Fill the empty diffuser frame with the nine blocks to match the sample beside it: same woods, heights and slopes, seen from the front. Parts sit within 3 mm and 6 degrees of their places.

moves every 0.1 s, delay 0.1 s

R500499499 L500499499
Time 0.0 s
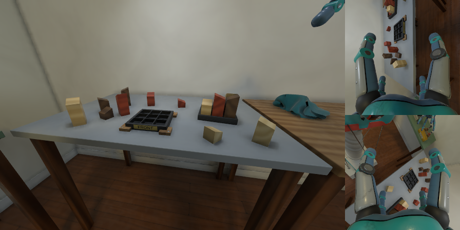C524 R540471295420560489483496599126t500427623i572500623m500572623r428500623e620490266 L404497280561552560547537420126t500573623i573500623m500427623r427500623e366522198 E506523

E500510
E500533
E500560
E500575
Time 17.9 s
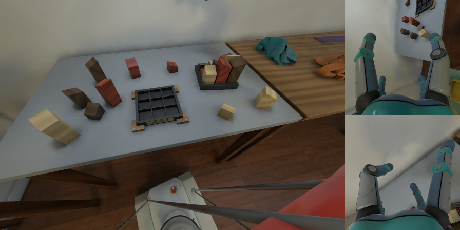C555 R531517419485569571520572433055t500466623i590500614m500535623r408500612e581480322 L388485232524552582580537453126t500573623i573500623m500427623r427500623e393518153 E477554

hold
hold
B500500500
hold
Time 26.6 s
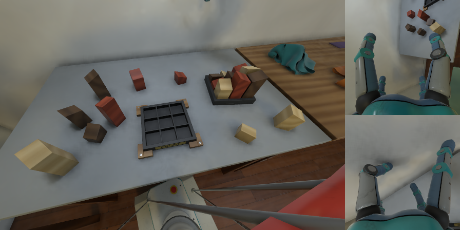C555 R531518417485569571520572433057t500464623i590500614m500535623r408500612e583481322 L388485232524552582580537453126t500573623i573500623m500427623r427500623e393518153 E477554

Rt500493501
Rt500494501r496500496
B502500500
Rt500495501 B503500500
hold
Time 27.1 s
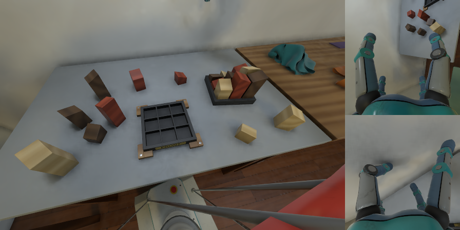C555 R531517417485569571520572434055t500466623i590500614m500535623r408500612e583481322 L388485232524552582580537453126t500573623i573500623m500427623r427500623e393518153 E477554

hold
R500499500500500500500
hold
hold
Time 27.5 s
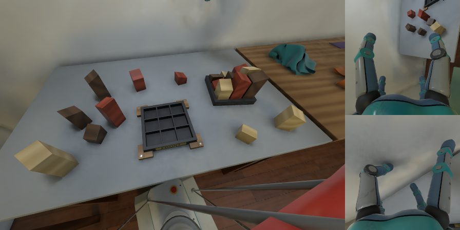C555 R531517417485569571519572434055t500466623i590500614m500535623r408500612e583481322 L388485232524552582580537453126t500573623i573500623m500427623r427500623e393518153 E477554

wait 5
Rr498500498
hold
R500499500
Rr498500498
Rt500494501
hold
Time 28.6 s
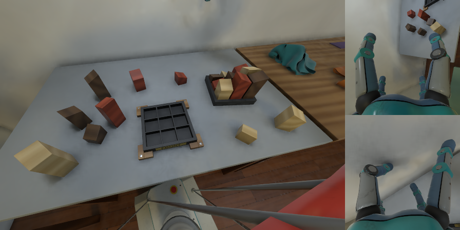C555 R531518417485569571519572434056t500465623i590500614m500535623r410500614e584481322 L388485232524552582580537453126t500573623i573500623m500427623r427500623e393518153 E477554

Rr496500497
Rt500501500i507500494r492500493
Rt500498501i506500495m500503501r494500495
Rt500488503i499500501m500512503r502500502
Rt500473503i487500509m500526502r514500509
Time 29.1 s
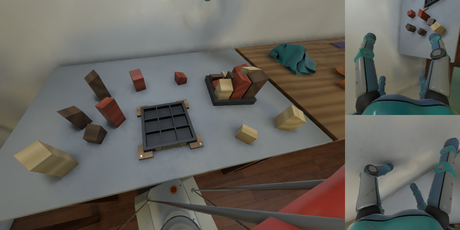C555 R531517417485569571519572434057t500466623i595500610m500536624r405500610e584481322 L388485232524552582580537453126t500573623i573500623m500427623r427500623e393518153 E477554

Rt500465500i480500512m500532499r520500512
Rt500463498i482500510m500526497r517500510
Rt500467497r510500505
Rt500464494
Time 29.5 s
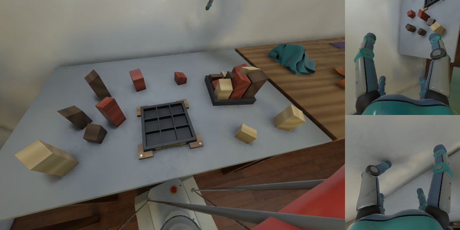C555 R532518416485569571519572433096t500459627i576500622m500569624r424500622e584481322 L388485232524552582580538453126t500573623i573500623m500427623r427500623e392518154 E477554

Rt500460491
Rt500455488i499500500
Rt500452486
Rt500452485
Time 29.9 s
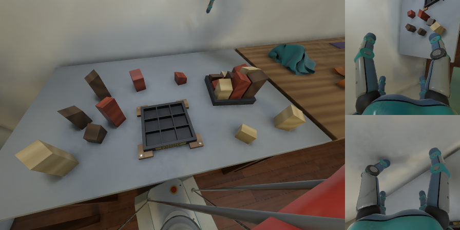C555 R532519415486569571519572433103t500455627i572500623m500572623r427500623e585482322 L388485232524552582580538453126t500573623i573500623m500427623r427500623e392518154 E477554

Rt500451483
Rt500454484i499500500r501500500
R498493506t500481495i491500500m500491500r509500500
R499492499t500490497i488500500m500489500r512500500
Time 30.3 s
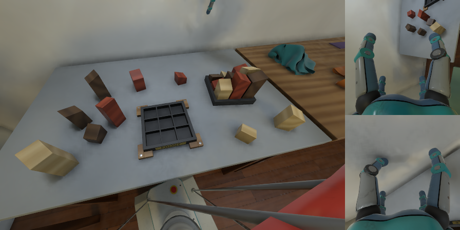C555 R532519415486570570520572433106t500452626i572500623m500572623r427500623e585482322 L388485232524552582580538453126t500573623i573500623m500427623r427500623e392518154 E477554

R501494487t500494498i489500500m500489500r511500500
R503499472t500498499i489500499m500490499r511500499
R502502457498502502500t500503500i489500500m500490500r511500500
R498502448497506506500t500505500i489500500m500489500r511500500
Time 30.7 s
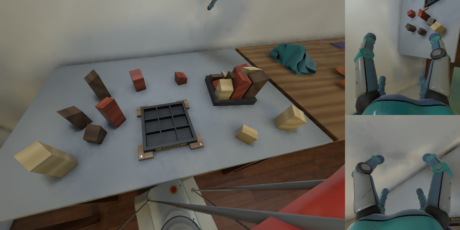C555 R533518406485569571519572434098t500445623i556500623m500557623r443500623e595482318 L388485232524552582580537453126t500573623i573500623m500427623r427500623e393518153 E477554

R493504447494511511500t500506500i488500500m500489500r512500500
R490505452492516516500t500506500i488500500m500489500r512500500
R487505459491519519500t500506500i488500500m500489500r512500500
R485505464490521519500t500507500i495500500m500489500r506500500
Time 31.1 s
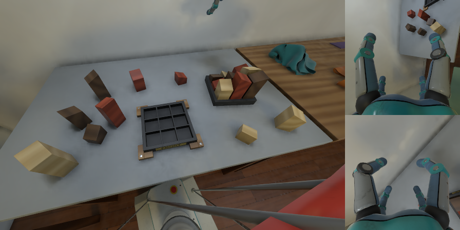C555 R530520387485571568498569428081t500451623i544500623m500546623r455500623e600486314 L388485232524552582580537453126t500573623i573500623m500427623r427500623e393518153 E477554

R485504469490521519500t500507500i495500500m500495500r505500500
R484505472490522519500t500510500i496500500m500495500r504500500
R484505474490523519500t500508499i486500497m500487497r514500497
R483504476490523519500t500503500i498500500m500498500r502500500
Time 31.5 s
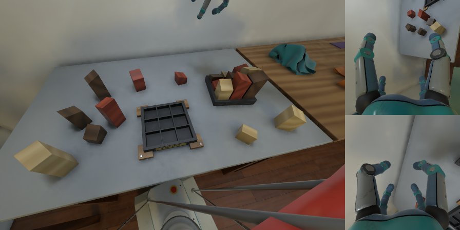C555 R523523372484577562452549427060t500462623i536500623m500536624r464500623e596496312 L388485232524552582580537453126t500573623i573500623m500427623r427500623e393518153 E477554

R483504478490523518500t500507498i492500498m500492498r508500498e481524495
R483505479489523517500t500501500i504500501m500504501r496500501
R482505480489524517500
R481505480490525517500i505500501m500505501
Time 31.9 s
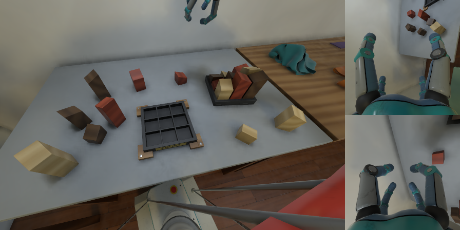C555 R516525363483581556423525441049t500467622i530500622m500530622r470500622e590503310 L388485232524552582580537453126t500573623i573500623m500427623r427500623e393518153 E477554

R480505481490525516500
R480505482489524515500
R479505482489525515500
R478505482490526515500
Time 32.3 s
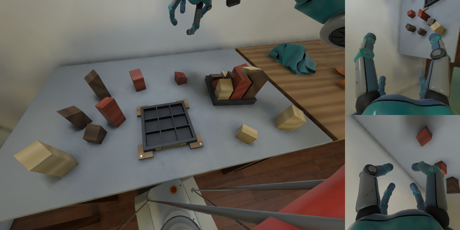C555 R507528354482586548403493477055t500466623i534500623m500534623r466500623e576514306 L388485232524552582580537453126t500573623i573500623m500427623r427500623e393518153 E477554

R476505482490526514500
R474506482490525513500
R471507482490525512500
R469507482490524512500
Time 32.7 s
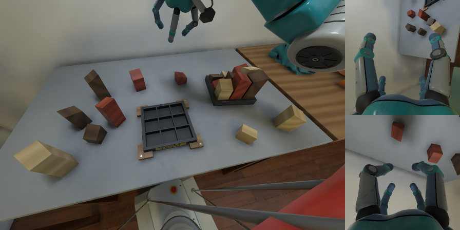C555 R497531347482589543404474512055t500465623i534500623m500534623r466500623e566519302 L388485232524552582580537453126t500573623i573500623m500427623r427500623e393518153 E477554

R469506483491521510500
R471506485494516507500
R474505488496510504500
R479504491498505503500
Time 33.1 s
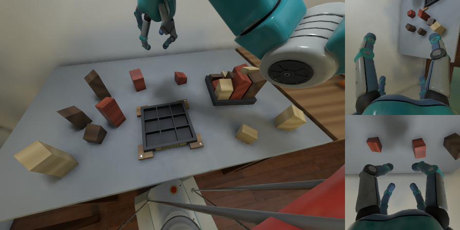C555 R483535339481591537418465546055t500465623i534500623m500534623r466500623e549523295 L388485232524552582580537453126t500573623i573500623m500427623r427500623e393518153 E477554

R487502494
R496500498500501500500
hold
hold
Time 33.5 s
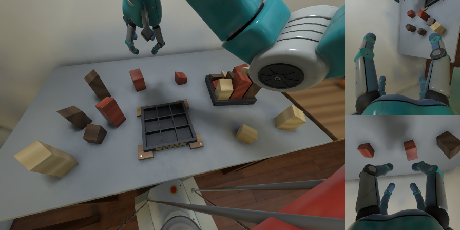C555 R478536337481591536421464549055t500465623i534500623m500534623r466500623e547523294 L388485232524552582580537453126t500573623i573500623m500427623r427500623e393518153 E477554

R500499499
B498500504
B492500515
B485500532
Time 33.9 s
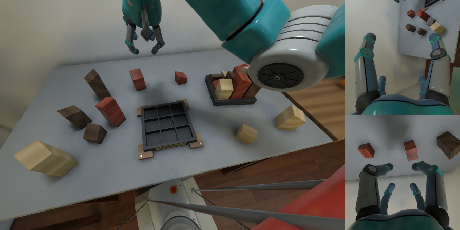C555 R478536337481591536421464549055t500465623i534500623m500534623r466500623e547522294 L388485232524552582580537453126t500573623i573500623m500427623r427500623e392518154 E477554

L502498495 B478500547
R500497497 L501498496 B471501559
R499499499500499500500 L500499498 B467501571
R499499500 B465502582
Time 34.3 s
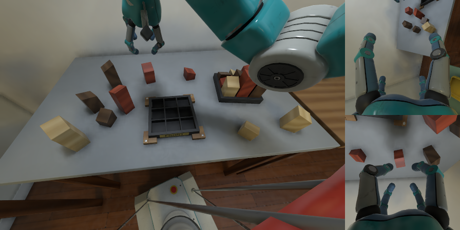C555 R478536337481591536420464549055t500465623i534500623m500534623r466500623e547523294 L388485231524552582580537453126t500573623i573500623m500427623r427500623e393518153 E477554

B465502588
R500499500 B466503591
B469503590
L500499500 B473504582
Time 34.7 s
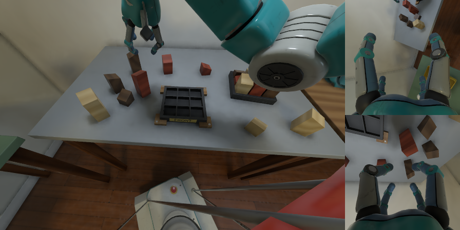C555 R478536337481591536420464548055t500465623i534500623m500534623r466500623e546523295 L388485231524552582580537453126t500573623i573500623m500427623r427500623e393518153 E477554

B479505571
L499499501 B486506553
hold
R501500502 L500499503
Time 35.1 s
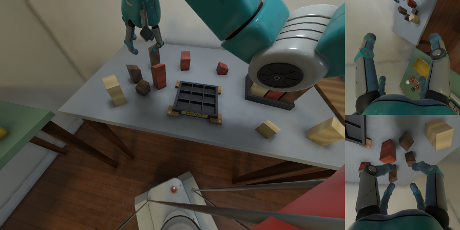C555 R478536337481591536420464548055t500465623i534500623m500534623r466500623e546523295 L388485231524552582580538453126t500573623i573500623m500427623r427500623e393518153 E477554

hold
R503498499 L502498500
hold
hold
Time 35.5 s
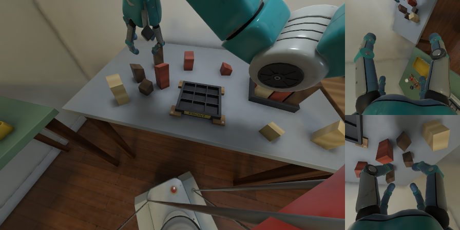C555 R478536337481591536420464548055t500465623i534500623m500534623r466500623e547523295 L388484232524552582580538453126t500573623i573500623m500427623r427500623e392518154 E477554

R499500501500501500500
hold
R500498499 L500499499
hold
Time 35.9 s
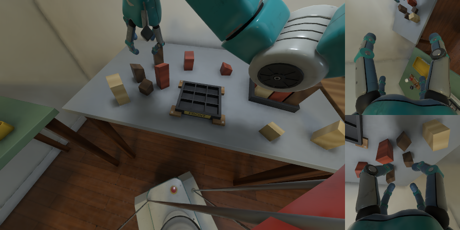C555 R478536337481591536421464549055t500465623i534500623m500534623r466500623e547523294 L388484232524552582580537453126t500573623i573500623m500427623r427500623e393518153 E477554

R500499500 B500500500 E496498
E476488
E448474
E424462
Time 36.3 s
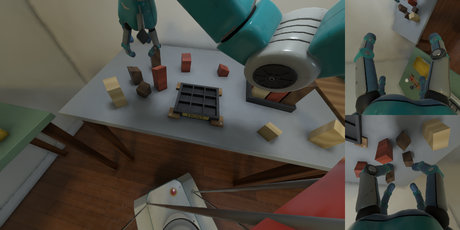C554 R473537336479591535418464545055t500465623i534500623m500534623r466500623e544523296 L388485226520552583582537457126t500573623i573500623m500427623r427500623e397518147 E474553

E417459
E434467
hold
R501499500
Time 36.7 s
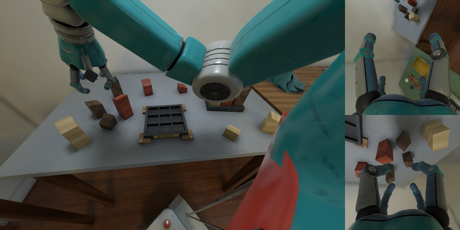C544 R441540320469591527408464517055t500465623i534500623m500534623r466500623e520527304 L394489189493552585591537485126t500573623i573500623m500427623r427500623e427522118 E456544

hold
hold
hold
hold
hold
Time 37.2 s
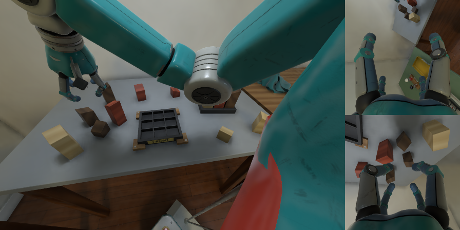C543 R437541318469591526408464514055t500465623i534500623m500534623r466500623e517527305 L395489186490552585592537488126t500573623i573500623m500427623r427500623e430522115 E454543

R497492499500501496500
R493487498499502490500
R488487497498502485500 L500499500
R487493496498502482500e466466505
